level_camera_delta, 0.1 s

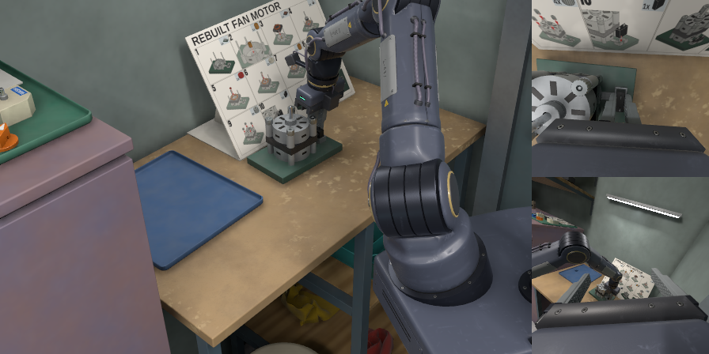R 431 369 1162, -95 7 32, 27 -39 88, 110. L 74 806 1334, -11 99 12, 74 0 68, 14. Base. Camera 857, -3 58 82, 100 5 0

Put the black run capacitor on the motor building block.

R500500500500500500500 L500501500500500500515 B500500500
